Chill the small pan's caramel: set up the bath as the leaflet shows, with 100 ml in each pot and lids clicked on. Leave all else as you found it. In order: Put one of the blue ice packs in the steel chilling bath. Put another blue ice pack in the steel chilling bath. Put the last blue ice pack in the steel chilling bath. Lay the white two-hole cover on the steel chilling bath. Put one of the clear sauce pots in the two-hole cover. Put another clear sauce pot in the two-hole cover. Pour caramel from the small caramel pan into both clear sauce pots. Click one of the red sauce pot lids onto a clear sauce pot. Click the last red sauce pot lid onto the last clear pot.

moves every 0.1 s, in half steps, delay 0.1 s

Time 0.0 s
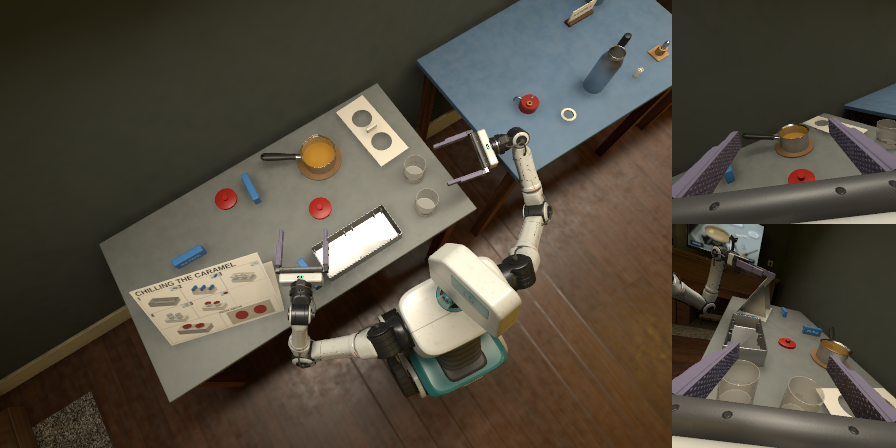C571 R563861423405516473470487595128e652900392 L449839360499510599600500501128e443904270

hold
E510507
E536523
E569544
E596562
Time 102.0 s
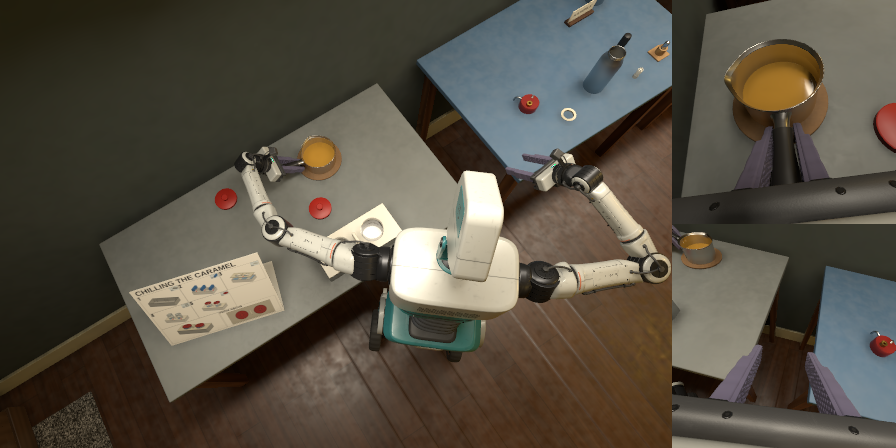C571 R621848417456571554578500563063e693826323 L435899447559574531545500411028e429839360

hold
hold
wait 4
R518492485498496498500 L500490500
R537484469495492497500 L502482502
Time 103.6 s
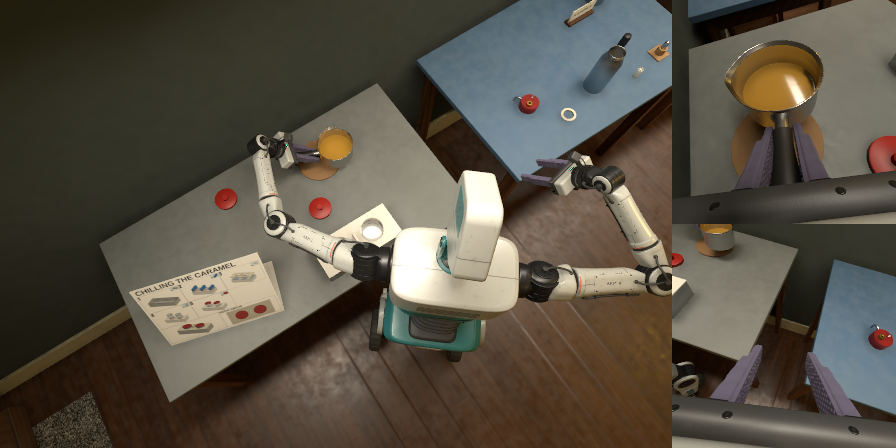C571 R631844409454574549573500568063e694822314 L453887451563575521531500405027e430838364

L600462513
L597458510501498494500e498494500
L594456506501490494500
L592456502503484493500
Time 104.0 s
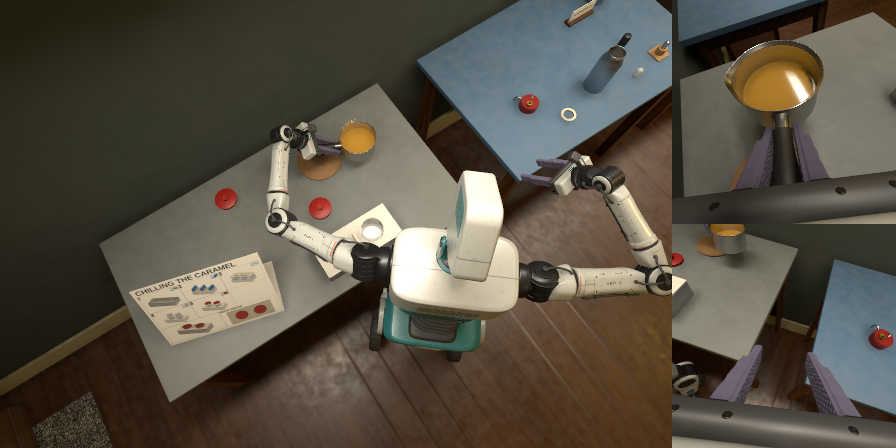C571 R631844409454575548573500568063e694822314 L475880454563575520530500405027e431837366

L591454500503480493500
L593454496501478494500
L592454492501478494500
L589460489501480494500
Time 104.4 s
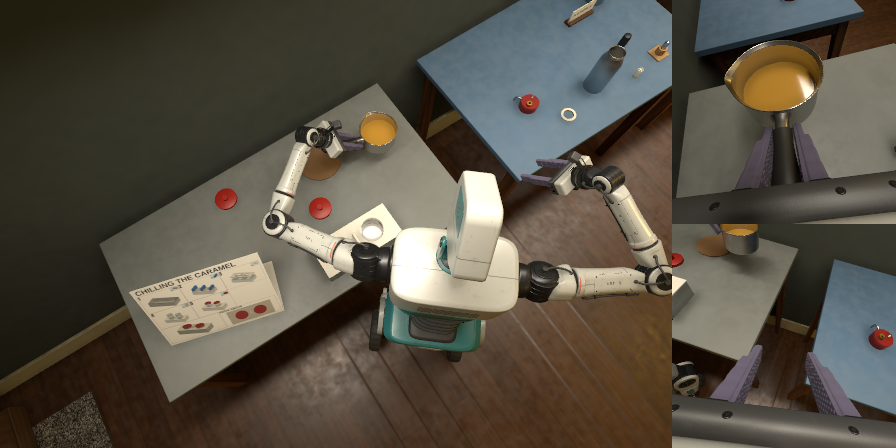C571 R631844409454574549573500568063e694822314 L495871454559575531545501411027e429835364

L587464485501482494500
L584468479503482493500
L581472474503482493500
L578476470501482494500
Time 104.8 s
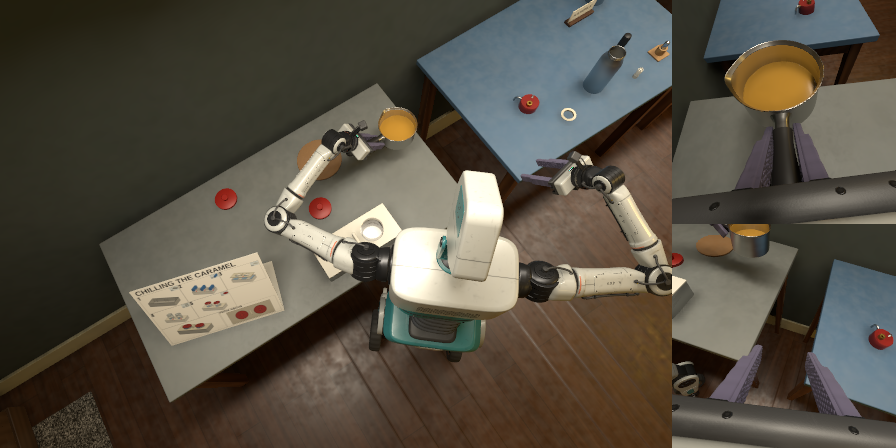C571 R631844409454574549573500568063e694822314 L513865450553574540559501419027e431835367

L578478468501482496500
L578480468503484493500
L577482464503484493500
L573484465501484494500
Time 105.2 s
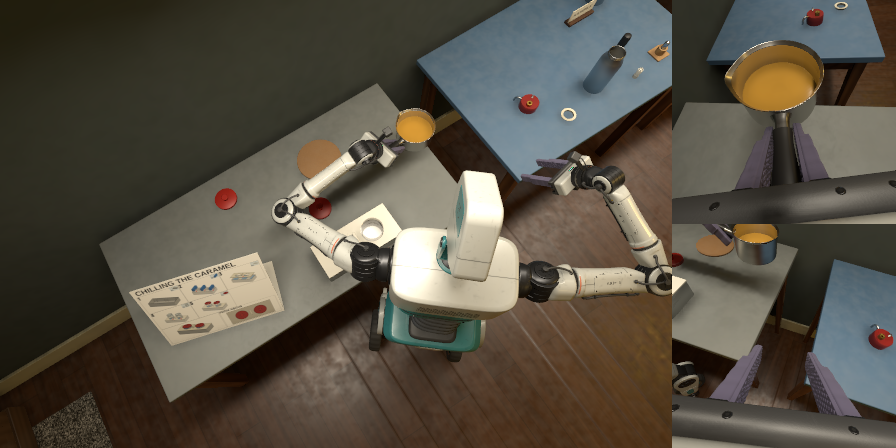C571 R631844409454574549573500568063e694822314 L530862443548574547570501429027e436837374

L566484468503486493500
L554486474503490495500
L539490479501492496500
L528490487503494495500
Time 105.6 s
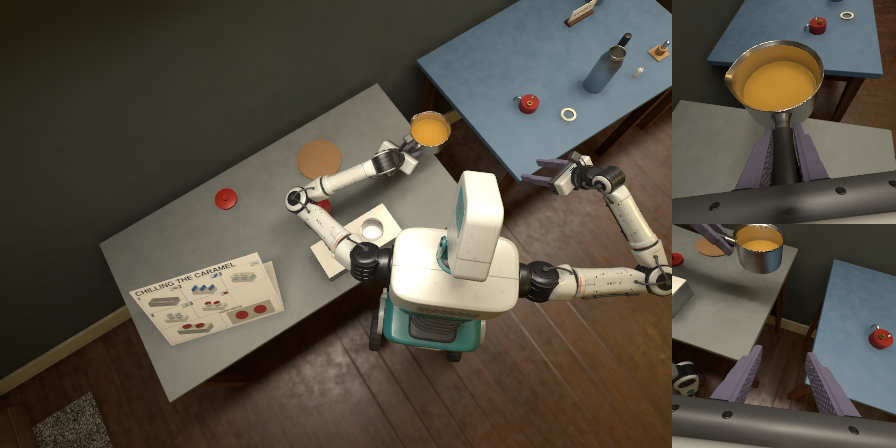C571 R631844409454574549573500568063e694822314 L543860437543574552577500437027e446839384

L515492493
L506494497504500497500
hold
L498494500504498497500
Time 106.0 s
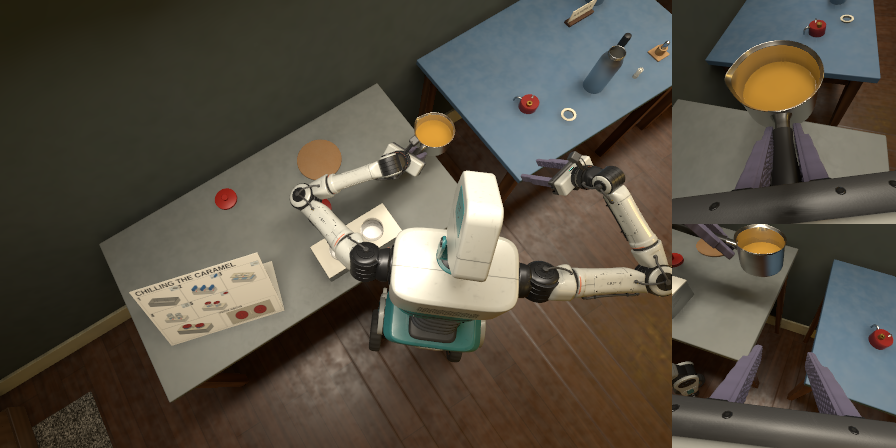C571 R631844409454574549573500568063e694822314 L546859436542574553579500438027e450840387

hold
hold
L500494500504500499500
B493500505
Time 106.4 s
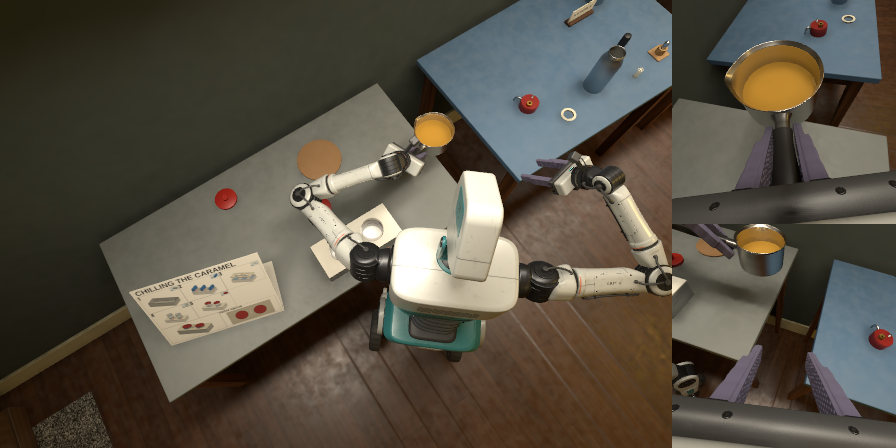C571 R631844409454574549573500568063e694822314 L545859436541574553579500439027e450840387

B482500515
L499494494 B469499525
L497492492 B458499534
B449498541
